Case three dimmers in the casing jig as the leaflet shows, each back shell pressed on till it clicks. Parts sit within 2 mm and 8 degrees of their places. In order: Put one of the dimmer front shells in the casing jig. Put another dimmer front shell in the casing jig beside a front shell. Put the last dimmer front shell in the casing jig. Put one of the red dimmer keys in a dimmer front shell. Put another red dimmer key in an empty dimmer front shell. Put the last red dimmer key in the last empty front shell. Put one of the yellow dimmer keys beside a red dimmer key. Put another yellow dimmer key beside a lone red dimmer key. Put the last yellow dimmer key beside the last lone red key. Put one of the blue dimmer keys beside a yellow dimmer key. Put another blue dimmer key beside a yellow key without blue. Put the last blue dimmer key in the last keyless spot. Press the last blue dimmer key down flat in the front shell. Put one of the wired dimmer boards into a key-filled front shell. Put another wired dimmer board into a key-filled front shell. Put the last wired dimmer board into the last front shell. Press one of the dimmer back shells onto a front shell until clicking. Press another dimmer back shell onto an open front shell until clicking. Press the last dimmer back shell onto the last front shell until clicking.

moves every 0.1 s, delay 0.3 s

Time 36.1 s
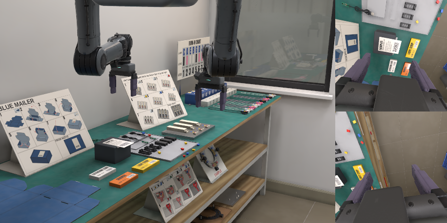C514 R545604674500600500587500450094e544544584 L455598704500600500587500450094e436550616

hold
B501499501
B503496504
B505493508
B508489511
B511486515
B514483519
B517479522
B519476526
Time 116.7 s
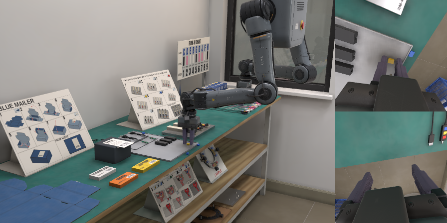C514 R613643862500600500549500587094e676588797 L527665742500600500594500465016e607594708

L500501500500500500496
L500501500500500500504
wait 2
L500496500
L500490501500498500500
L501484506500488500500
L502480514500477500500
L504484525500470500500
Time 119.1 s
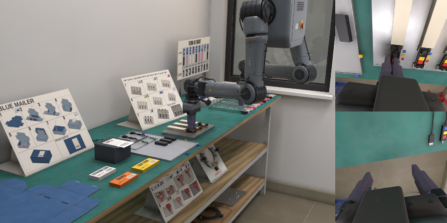C514 R613643862500600500549500587094e676588797 L533657780500600500557500582007e595596715

L494500484501464497500
L494500482501462497500
L494500482501461496500
L494500482501461496500
L493501483501462497500
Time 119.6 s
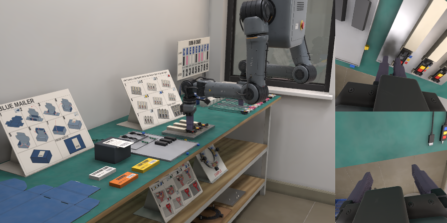C514 R613643862500600500549500587094e676588797 L531656775504600502518497598018e597596716

L493502482500462497500
L494503483500462496500
L494505485501464497500
L495507488501468497500
L497508492500475497500
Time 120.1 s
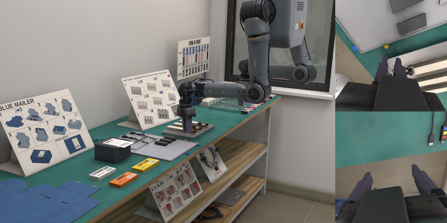C514 R613643862500600500549500587094e676588797 L527657765507599509445497584018e602595720

L498507496500482499500
L499504498500490500500
hold
hold
hold
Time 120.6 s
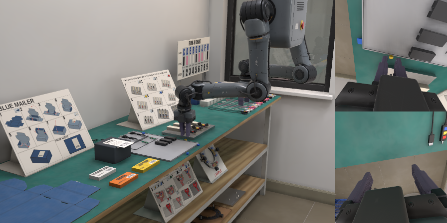C514 R613643862500600500549500587094e676588797 L525660759506599514409500542018e604595728

hold
Le503500498
hold
Le506499497
hold
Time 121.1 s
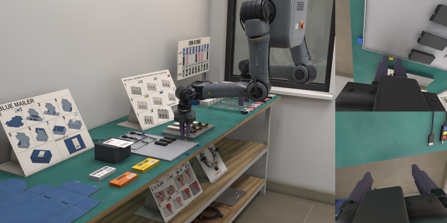C514 R613643862500600500549500587094e676588797 L525661759506599514408500540018e604594729

L500500500e505499498
L499502501500502500500e503500500
L500505502500506500500
L499506502500507500500
L500506501500507500500
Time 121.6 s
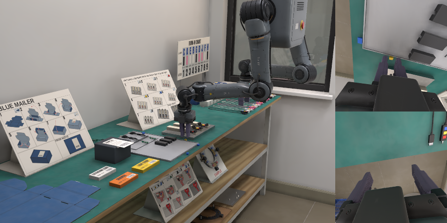C514 R613643862500600500549500587094e676588797 L525661759506599514408500540018e606594727

L500507500
L500508500
L500506501
hold
hold
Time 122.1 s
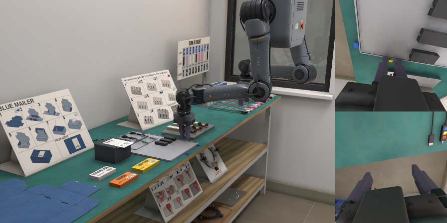C514 R613643862500600500549500587094e676588797 L525664759508599513413500549018e605594728

L500499500500501500489
L500500500
hold
hold
hold
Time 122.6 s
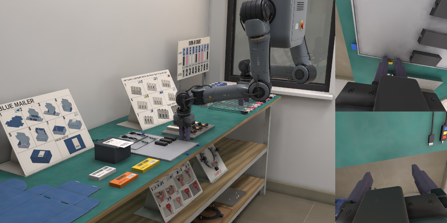C514 R613643862500600500549500587094e676588797 L525666760508599513413500550018e605594728

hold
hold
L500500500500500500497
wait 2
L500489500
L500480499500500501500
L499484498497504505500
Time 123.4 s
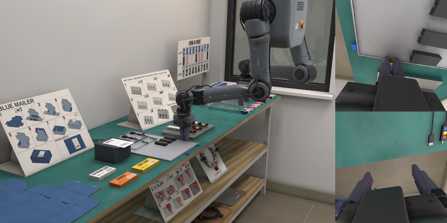C514 R613643862500600500549500587094e676588797 L525666760508599513413500550009e605594728

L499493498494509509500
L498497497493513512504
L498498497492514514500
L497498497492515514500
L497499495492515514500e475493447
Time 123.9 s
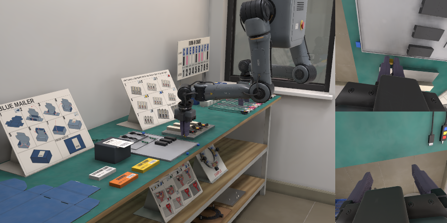C514 R613643862500600500549500587094e676588797 L524659759501600508417496556010e606595719

L496499496492515514500
L497500496492515514500
L497500497492515514500
L497501496492515514500
L497502495492515514500e443481489
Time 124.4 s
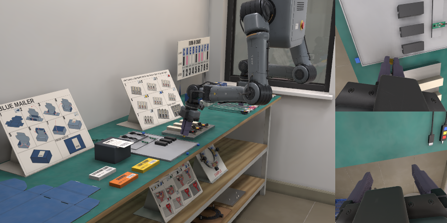C514 R613643862500600500549500587094e676588797 L523658757474596496439487578009e593592691

L498503495491514514500e450485504
L499503496491514514500e458489514
L498504496491515515500e470495519
L498505496491514514500e484501520
L499505497492513513500e495506518
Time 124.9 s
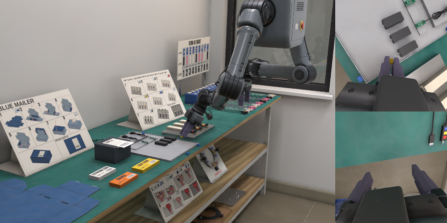C514 R613643862500600500549500587094e676588797 L521659755446584493468487594009e563582681

L500504500493511511500e506508512
L500504500494509509500e513509506
L501505500497505505500e513507502
L501507500e509505500
L500506500e507503499
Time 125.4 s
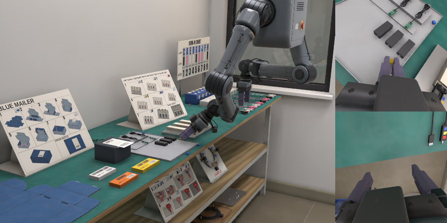C514 R613643862500600500549500587094e676588797 L519661753425567498495498600009e555582689

L500503500e507502499
hold
hold
hold
L499500500500500500510
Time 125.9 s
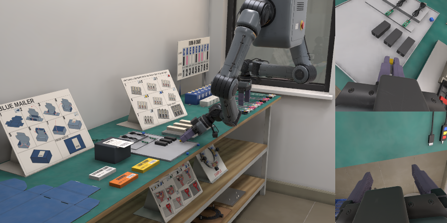C514 R613643862500600500549500587094e676588797 L520664753422563500500500600009e560585689

L500500500500500500509
L500500500
hold
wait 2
L500499500
L500493500e504500497
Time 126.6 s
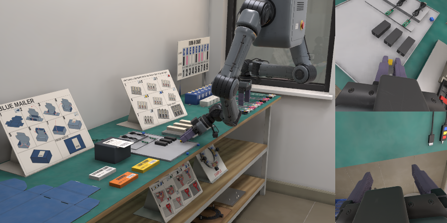C514 R613643862500600500549500587094e676588797 L520664753422563500500500600018e561585689

L500487500500501500504e507500492
L500490499497506497500e506496483
L500496499493513494500e498488476
L499499500491520491500
L499500501489525488500
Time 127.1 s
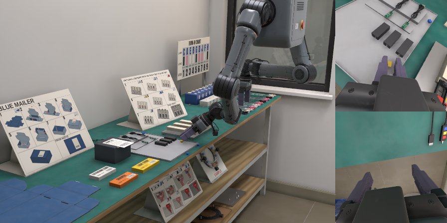C514 R613643862500600500549500587094e676588797 L520661753423563500501500600018e562585687

L500500500488526487500
L501500500489525488500
L502501500489525488500
L501502500489525487500
L500502500488524487500
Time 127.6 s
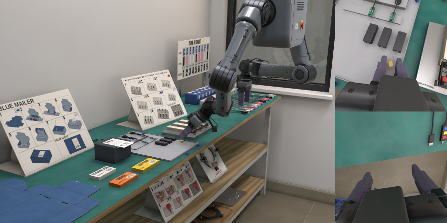C514 R613643862500600500549500587094e676588797 L520660753436575513534514593022e555572672

L501501499488525487500
L501501499488526486500
L500502499487527486500e480502521
L499502500487527486500
L500501500487525487500
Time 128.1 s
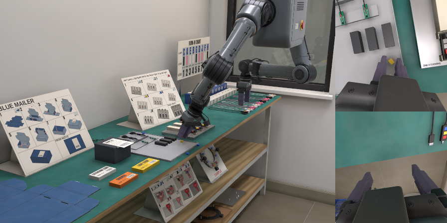C514 R613643862500600500549500587094e676588797 L520660754465592518579519558022e549564667

L501501500489521489500
L500501500491517491500e482501526
L500501500494512494500
L499500500497505497500
hold
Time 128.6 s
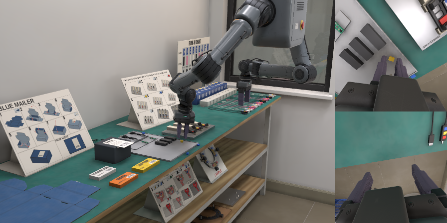C514 R613643862500600500549500587094e676588797 L520661753494600506599506511022e539566680

hold
hold
hold
L500505500
L500510500500501500500
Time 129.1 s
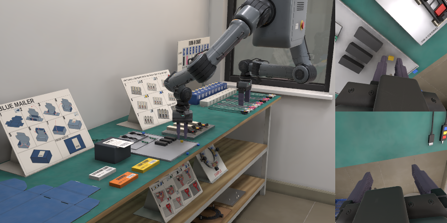C514 R613643862500600500549500587094e676588797 L520661753500600500600500500022e536566685

L500510500
L500507500
hold
hold
L500500500500500500487
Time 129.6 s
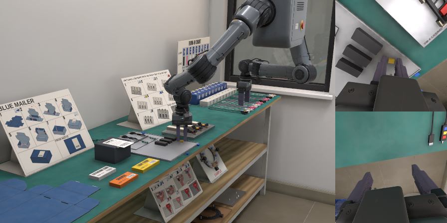C514 R613643862500600500549500587094e676588797 L520665753500600500600500499022e536567686

hold
hold
hold
hold
hold
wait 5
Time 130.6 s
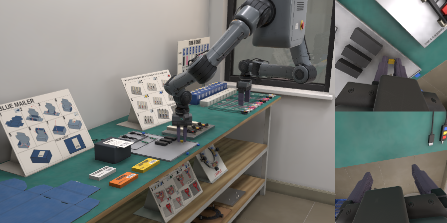C514 R613643862500600500549500587094e676588797 L520665753500600500600500499013e536567686

L500500500500500500496
L500500500500500500504
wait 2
L500492500
L501484502500498500500
L503481508500489500500
L507482516500479500500
L512488526500472500500e495506520
L514495533499468500500e489503529
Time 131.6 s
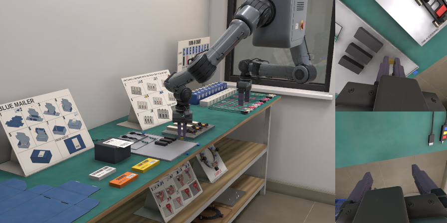C514 R613643862500600500549500587094e676588797 L520660753500600500600500503013e536566685

L515498537500467499500e487501534
L515499537500467499500e487499534
L515501533500468500500e491500533
L513502530500471500500e494500530
L510505522500478500500e498502523
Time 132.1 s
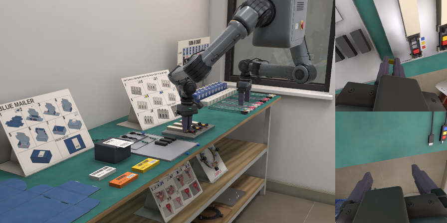C514 R613643862500600500549500587094e676588797 L527656770500600500582500557013e532568697

L506506515500484500500
L504505507500491500500
hold
hold
hold
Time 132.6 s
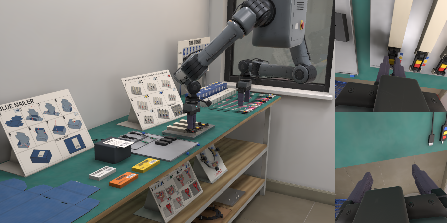C514 R613643862500600500549500587094e676588797 L533658783500600500551500586013e530569712

L500503501
L501506501
L501507500500499500500
L500506500
L500504500
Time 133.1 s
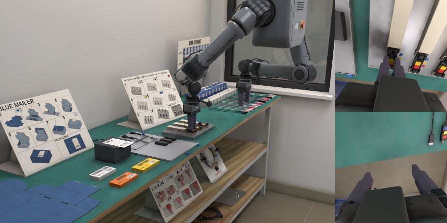C514 R613643862500600500549500587094e676588797 L533659783500600500550500586013e531569712

hold
L500501500
hold
hold
L500501500500500500510
L500501500500500500506
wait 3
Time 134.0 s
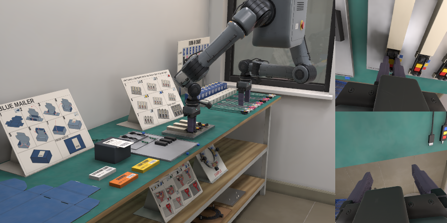C514 R613643862500600500549500587094e676588797 L534661783500600500549500587013e531570712

hold
L500496500
L500489500
L501487494500500500503
L503492483
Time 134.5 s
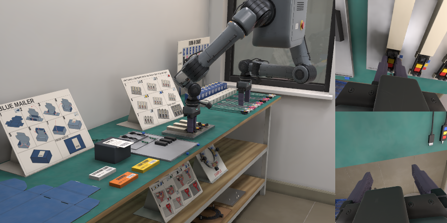C514 R613643862500600500549500587094e676588797 L534662783500600500549500587019e532570712

L507497469
L510499458
L511500452
L511500450
L511501453500499500500
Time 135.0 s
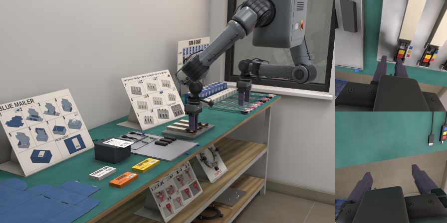C514 R613643862500600500549500587094e676588797 L536657773500600500549500587022e531569705

L510504457e507483461
L508509466
L504514479
L502513490
L501507497
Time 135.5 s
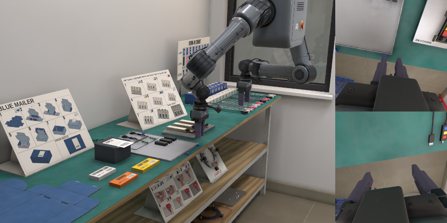C514 R613643862500600500549500587094e675588797 L541658747499600500549501587022e535561680

hold
hold
hold
Le505503498
Le513509495
Le519514494
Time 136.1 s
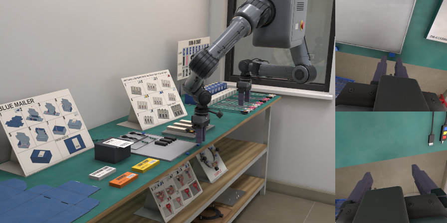C514 R613643862500600500549500587094e676588797 L542663743500600500549500587022e537560675

Le522516494
Le524516495
Le525517497
Le526517498
Le527517500
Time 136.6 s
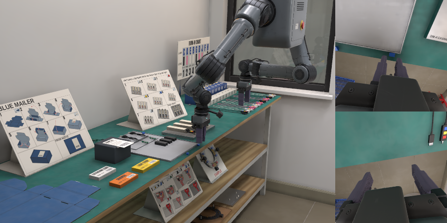C514 R613643862500600500549500587094e676588797 L542663743500600500549500587022e545566673

Le529517502
Le530518504
Le531518507
L500500500e532518509
Le533517512
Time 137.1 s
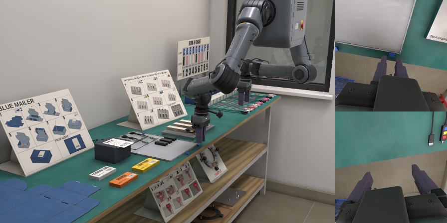C514 R613643862500600500549500587094e676588797 L542662743500600500549500587022e560575672

Le534517515
Le533516517
Le533514520
Le533513522
Le530510522
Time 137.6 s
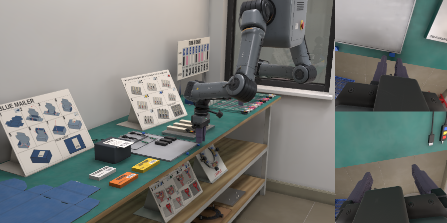C514 R613643862500600500549500587094e676588797 L542662743500600500549500587022e578585678

Le518506514
hold
hold
hold
hold
